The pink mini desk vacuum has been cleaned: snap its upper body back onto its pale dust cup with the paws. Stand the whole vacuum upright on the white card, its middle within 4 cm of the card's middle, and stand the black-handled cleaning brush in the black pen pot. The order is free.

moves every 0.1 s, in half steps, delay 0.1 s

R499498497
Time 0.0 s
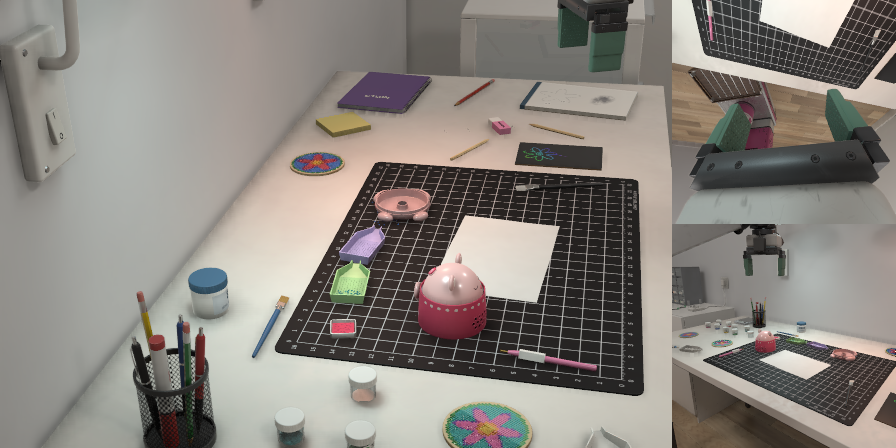C527 R574598549500600500485500599094e594559537

R497502497
R492508494
R481520488
R471532481
R460548476
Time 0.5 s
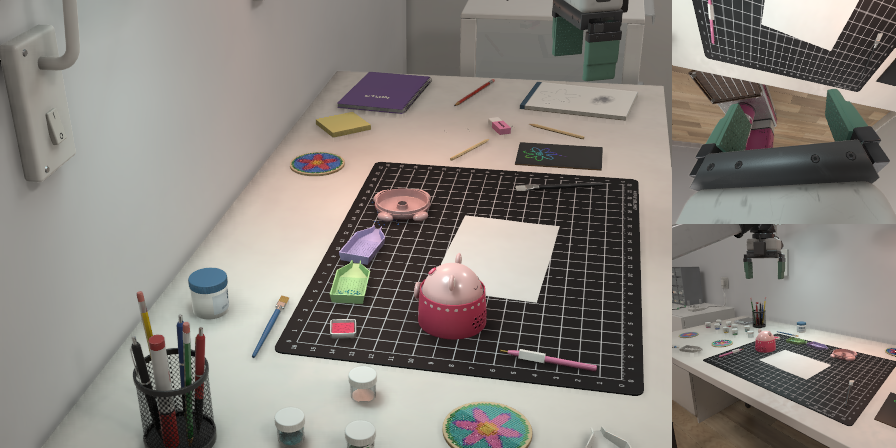C527 R571602547500600500485500599094e591563535

R449562471
R441570466500504500500
R440572463500506500500
R440572463500510500500
R440574463500516500500
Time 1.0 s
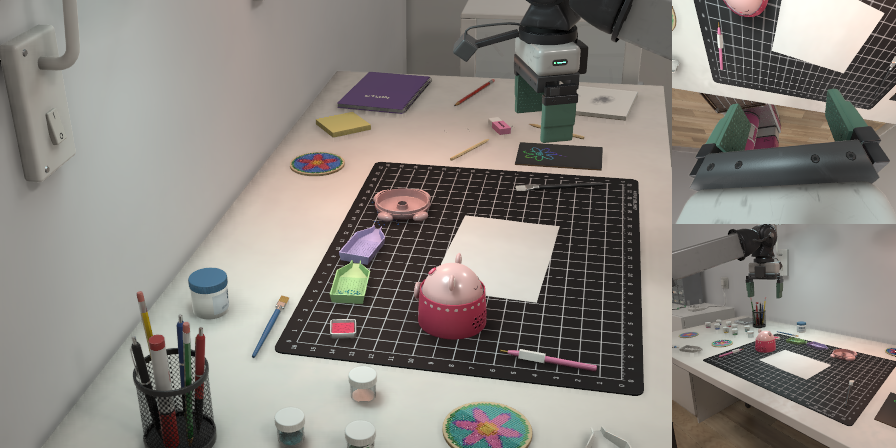C527 R556620539501600500489500599094e577579528

R440574463499520502500
R440574463499524502500
R439574465500528500500
R439572465500530500500
R443570466500528500500
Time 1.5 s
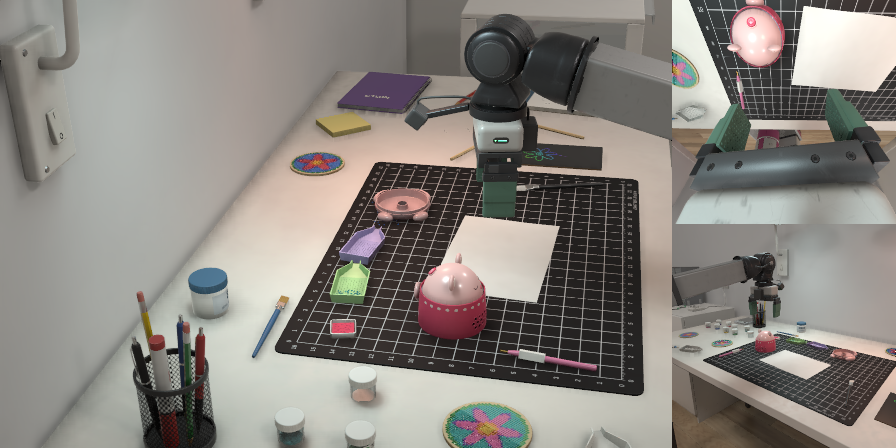C527 R540641530500600500512500599094e563597520

R448564469500526500500
R458550475500522500500
R469536482499516502500
R480522487499510502500
R489512491
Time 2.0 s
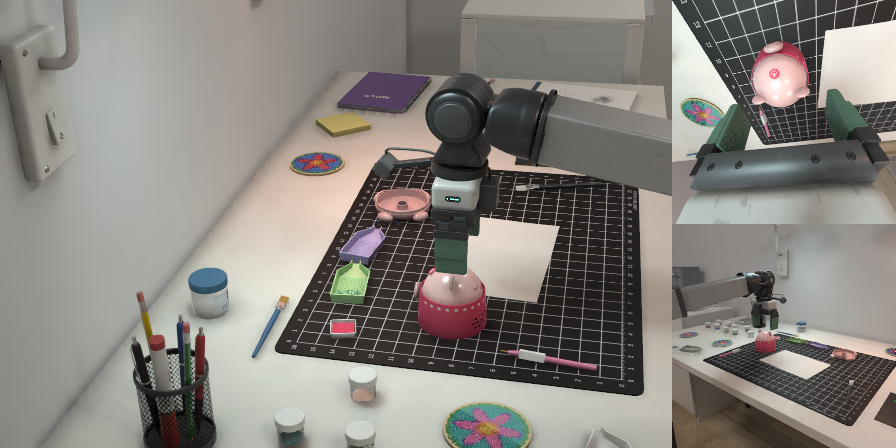C527 R530653524500600500529500596094e554608515

R495504496500502500500
hold
hold
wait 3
R499496497
hold
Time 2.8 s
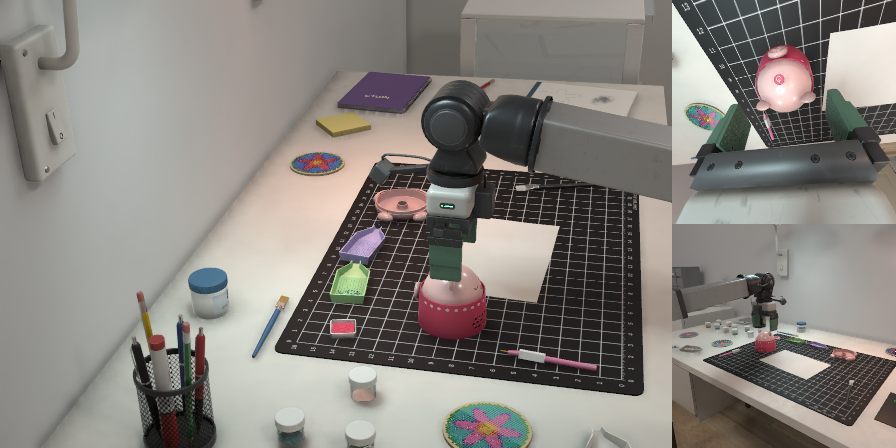C527 R530654523500600500530500595094e553609515

hold
R500500500
R500506500
R500516500
R500528500
R499534502
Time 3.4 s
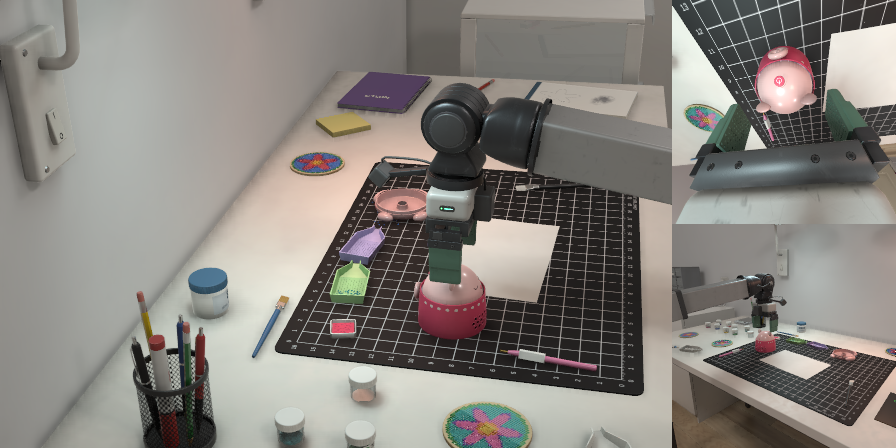C527 R529657523500600500530500595094e553612515

R499532502
R500528500
R501528498
R499528497
R498528499
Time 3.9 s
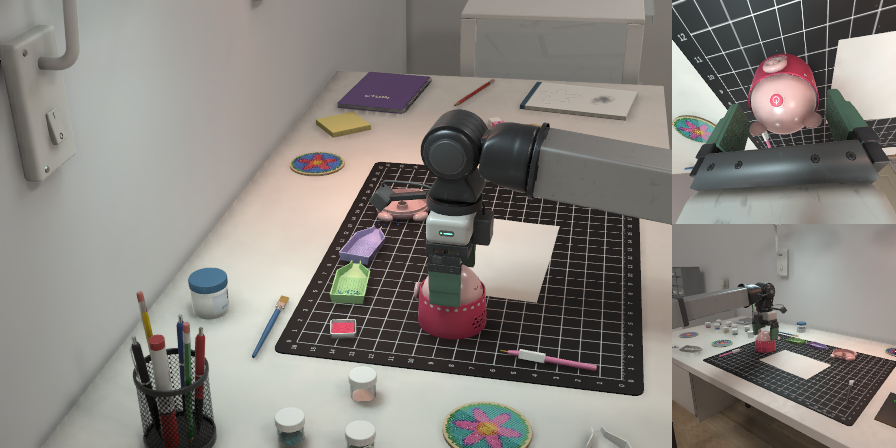C527 R529665524500600500530500595094e553620515

R500526500
R500518500
R501512498
hold
hold
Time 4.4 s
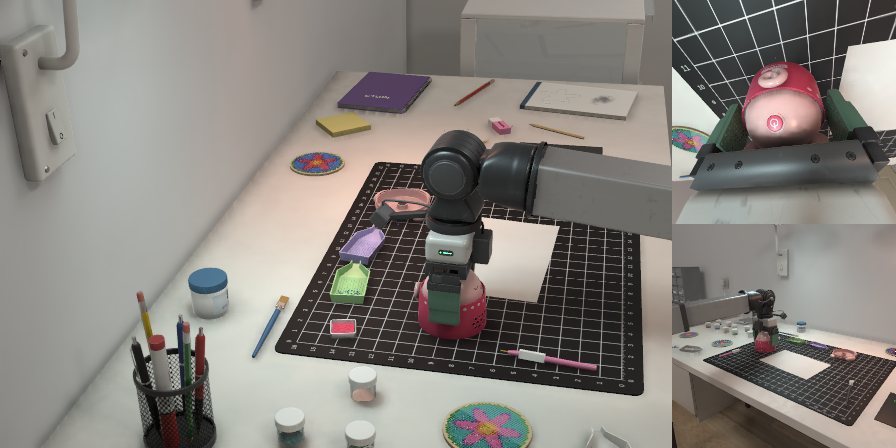C527 R529671524500600500530500595094e553624515

hold
R500498500500500500483
hold
hold
hold
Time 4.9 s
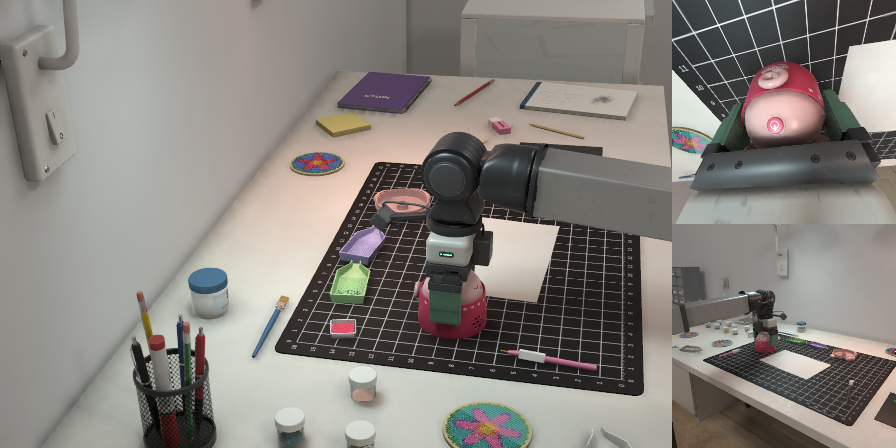C527 R529671524500600500530500595085e553624515

R499494497
R499484497
R499466502500504500500
R498444510500508500500
R495440533500516500500
R490452568500528500500
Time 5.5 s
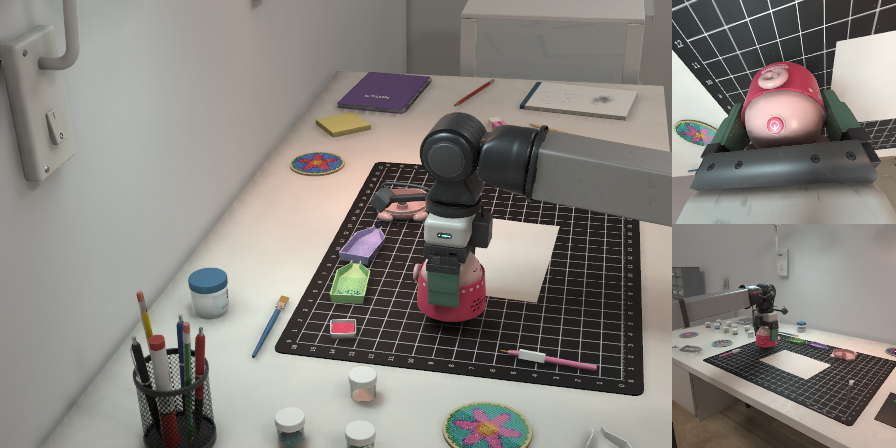C527 R529662527500600500536500593085e552616518

R487474595500536500500
R485488605501540498500
R485496605501540498500
R487498606502540501500
R488498604502540501500
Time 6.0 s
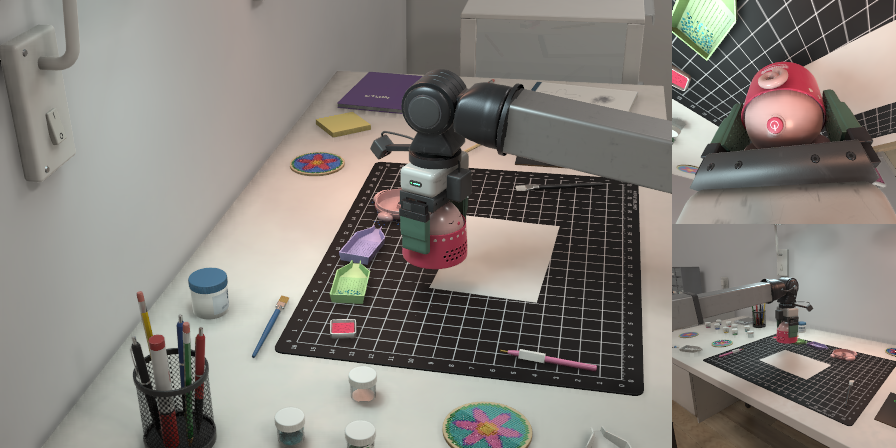C527 R525659553500600500566500575085e548613542

R486498603500540500500
R486498603500540500500
R487500601500540500500
R487500601502540501500
R485500600502540501500
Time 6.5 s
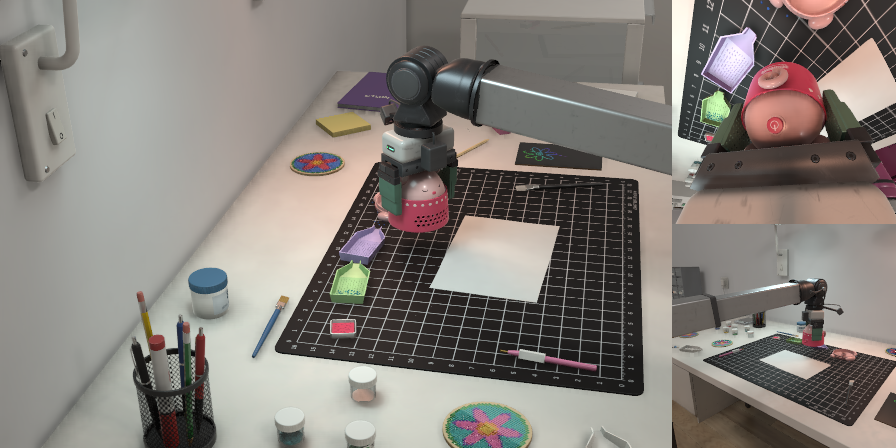C527 R522659581500600500589500546085e543613568

R487500597501538498500
R487500590500536500500
R490498578500530500500
R492498558500524500500
R495498537500516500500
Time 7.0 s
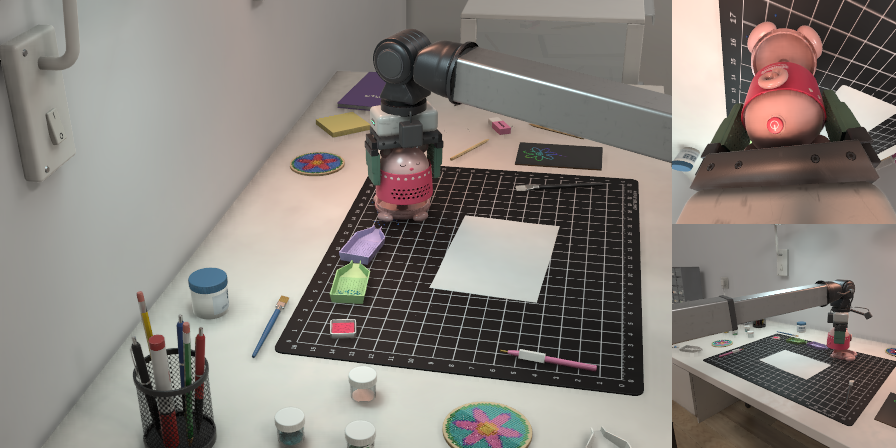C527 R519660603500600499598500518085e539614589

R498496521502508501500
R500496511502504501500
hold
hold
hold
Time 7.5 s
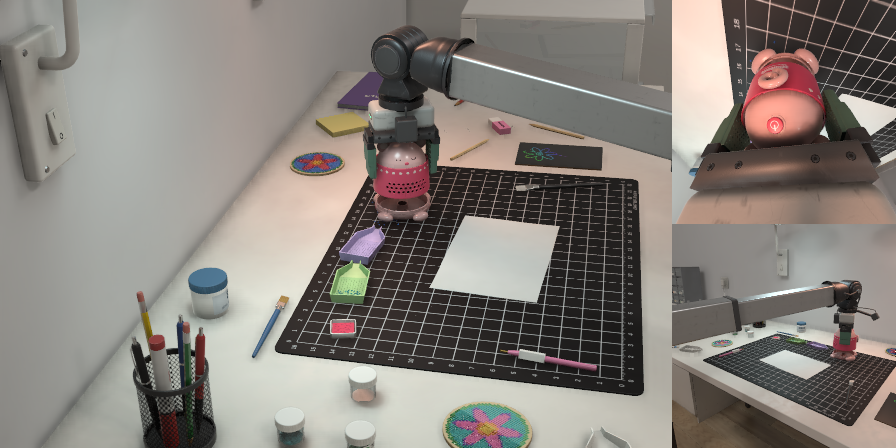C527 R518660606500600500599500513085e539614592

hold
hold
R498494495
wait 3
R502504501
R504512502
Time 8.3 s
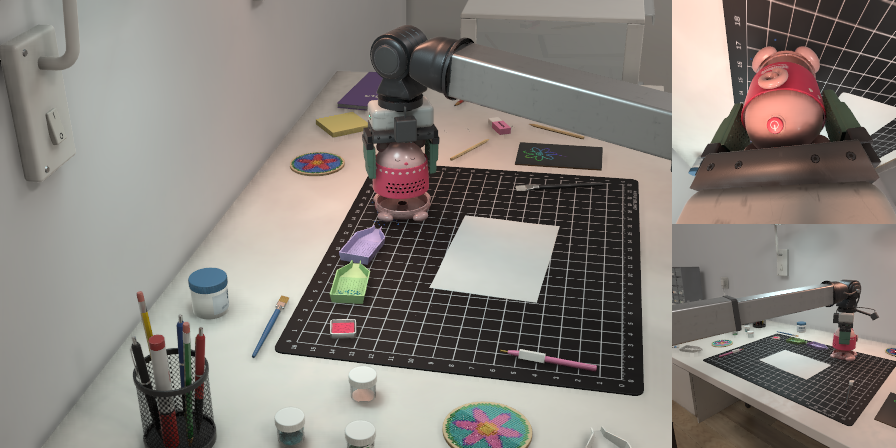C527 R518660606500600500599500513085e539614591

R504518502
R502520501
R502518501
R501512498
R499508497
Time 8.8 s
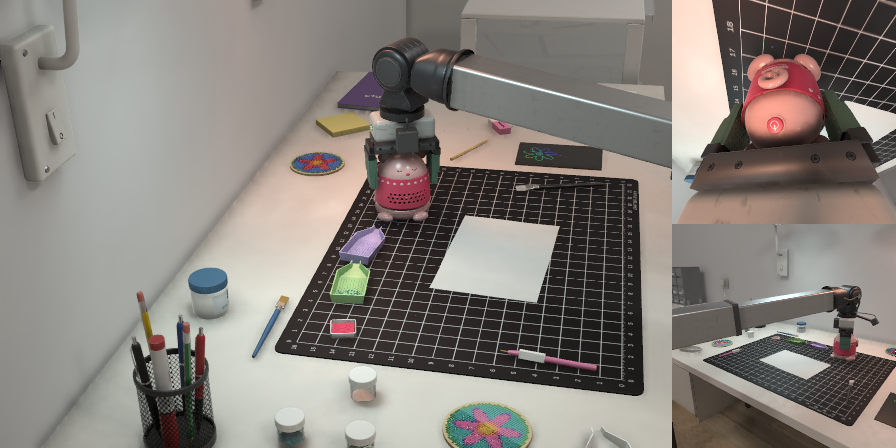C527 R519666607500600500599500513085e540619592

R499508497
R501516498
R501524498
R499528497
R499532497
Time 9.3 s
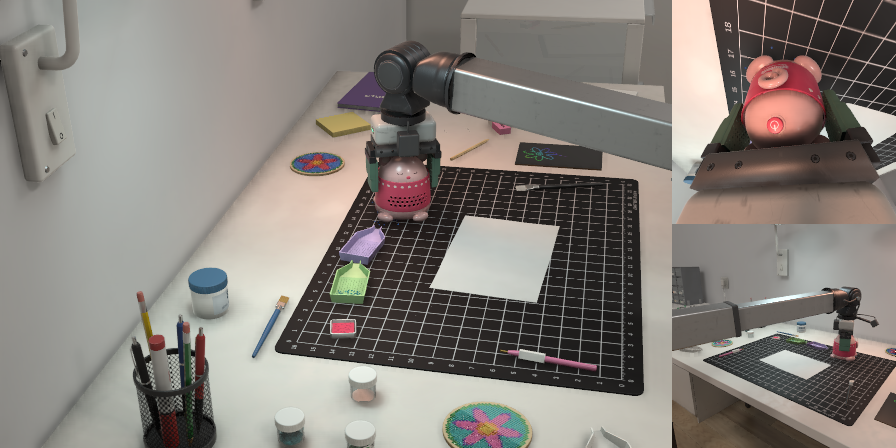C527 R519666607498600500599502513085e540620592

hold
hold
R499524497
R499516497
R499510497
R499506497
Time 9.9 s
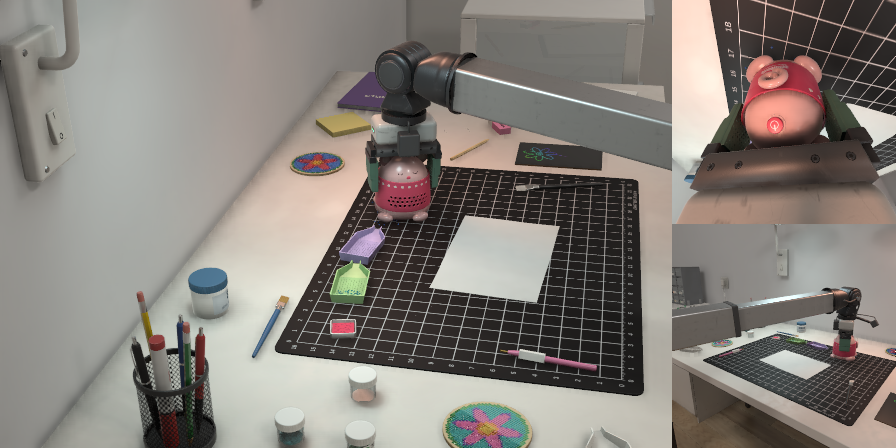C527 R519666607498600500599502513085e540620592

hold
R497506497
hold
hold
R497506497
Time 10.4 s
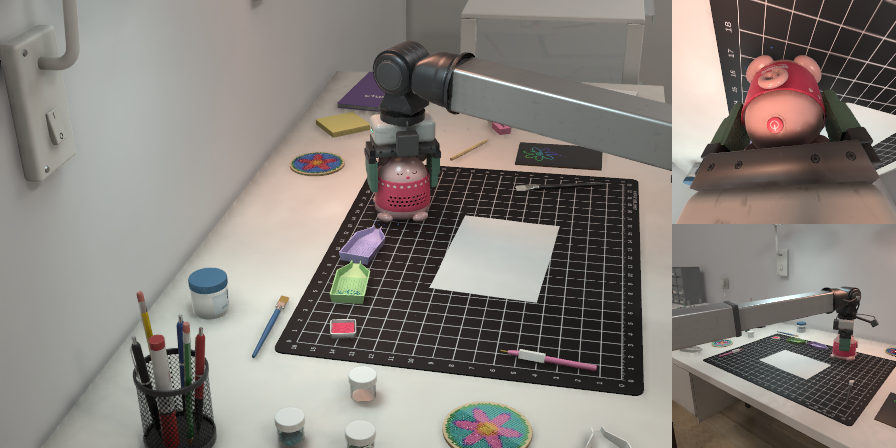C527 R519666606499600500599501513085e540620592

hold
hold
hold
R497500497
R497496497
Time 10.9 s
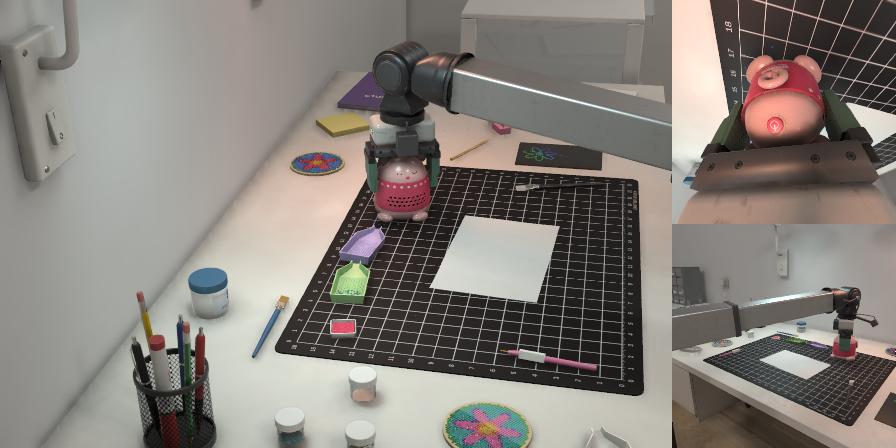C527 R519666606499600500599501513085e539620592

R499494497
R501492498
hold
hold
hold
